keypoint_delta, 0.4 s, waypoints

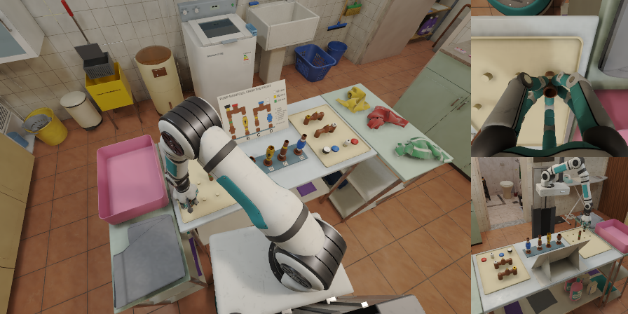R -219 920 382, 0 100 0, -85 0 53, 19, tips 0 -16 147, 18 -5 147, 11 15 147, -10 14 147, -15 -5 146. Base. Camera 977, 0 82 57, 100 0 0

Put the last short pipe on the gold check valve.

R509462506488499507513499491t500516491i477507486m486483487r514481486l519506487 B500500500
